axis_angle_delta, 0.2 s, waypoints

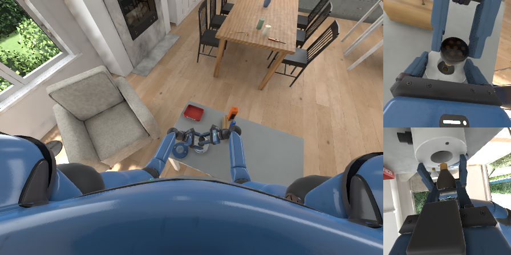R 431 -49 136, -1 81 -59, -100 -1 0, 43. L 435 -47 78, 1 -83 -55, -100 -1 0, 88. Base. Camera 91 4 932, 47 2 -88, 5 -100 0

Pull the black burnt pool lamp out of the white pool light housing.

right position: 0.3 0.0 -0.1; rotation: -0.43 0.72 -0.54 0.1; gripper: 3.3
left position: -0.3 0.0 -1.1; rotation: 0.98 0.19 -0.06 1.5
base: 0.0 0.0 0.0
